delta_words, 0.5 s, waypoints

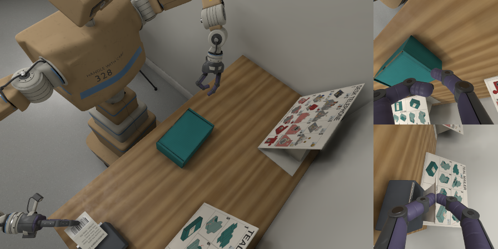R -293 776 39, 98 17 1, 18 -98 -9, 0, tips 0 -6 145, 0 5 146. L 164 759 565, 0 91 -43, 98 9 20, 0, tips 0 0 146, 0 -11 109. Base. Camera 1755, 7 88 47, 100 -8 0

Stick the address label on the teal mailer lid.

R right 77 up 26 away 95 tipaway 4 ccw 1 tipleft 2t500512494i500479489 L right 0t500501500i500499500 B500500500
